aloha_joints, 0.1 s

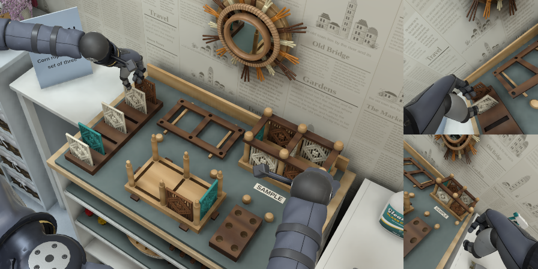R joints 83 75 -78 97 84 -59 8, 568 -396 1017, 1 0 -100, 96 26 1, 9, tips 15 30 124, 15 64 125, 6 44 74, -10 40 66, -21 39 59. L joints 85 48 -93 100 51 -69 69, 615 224 943, 0 0 -100, -99 -15 0, 20, tips 15 -29 125, 24 -64 126, 6 -65 126, -10 -40 66, -21 -39 59. Torso joints 688. Base. Camera -23 -618 1931, 48 43 -76, 68 -74 1
[1.492, 0.834, -1.616, 1.749, 0.895, -1.199, 1.212, 0.21, 0.015, -0.029, 0.125, 0.024, -0.064, 0.126, 0.006, -0.065, 0.126, -0.010, -0.040, 0.066, -0.021, -0.039, 0.059, 1.454, 1.302, -1.357, 1.698, 1.463, -1.025, 0.145, 0.10, 0.015, 0.030, 0.124, 0.015, 0.064, 0.125, 0.006, 0.044, 0.074, -0.010, 0.040, 0.066, -0.021, 0.039, 0.059, 0.688, 0.000, 0.000, 0.000]

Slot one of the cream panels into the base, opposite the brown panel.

[1.483, 0.835, -1.617, 1.744, 0.889, -1.189, 1.212, 0.21, 0.015, -0.029, 0.125, 0.024, -0.064, 0.126, 0.006, -0.065, 0.126, -0.010, -0.040, 0.066, -0.022, -0.039, 0.059, 1.454, 1.303, -1.357, 1.699, 1.463, -1.026, 0.146, 0.10, 0.015, 0.030, 0.124, 0.015, 0.063, 0.125, 0.006, 0.043, 0.074, -0.010, 0.040, 0.066, -0.021, 0.039, 0.059, 0.688, 0.000, 0.000, 0.000]
